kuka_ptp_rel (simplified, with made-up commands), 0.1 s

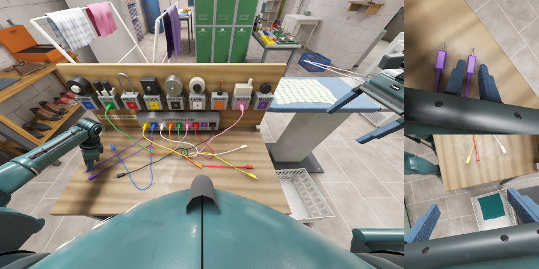R joints 95 85 -82 97 118 -98 -73, 380 -403 315, -3 43 -90, 100 1 -2, 110. L joints 37 54 -48 75 45 -101 142, 402 508 29, -30 39 -87, 77 64 1, 23. Torso joints 452. Base. Head 0 49. Camera 107 0 577, 66 0 -75, 0 -100 0

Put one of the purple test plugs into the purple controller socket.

R: PTP_REL {A1 0.04, A2 -0.01, A3 0.03, A4 -0.01, A5 0.01, A6 -0.05, A7 0.03}
L: PTP_REL {A1 0.62, A2 0.43, A3 -1.79, A4 -0.19, A5 0.99, A6 0.97, A7 0.57}
